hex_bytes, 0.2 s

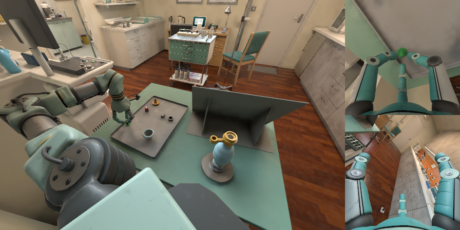R 531 312 -290, 41 7 91, 86 -37 -36, 142, tips 0 -82 147, 71 41 147, -71 41 147. L -254 499 515, -2 100 4, 90 3 -43, 26, tips 0 21 146, 18 -10 147, -18 -10 146. Base. Head 50 42. Camera 547, 0 67 74, 100 0 0

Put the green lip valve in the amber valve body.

8008008008008008000008008008008008008008008008008097F389D7FA7F4801DEC8007C38017CE818805831820805800800800800800
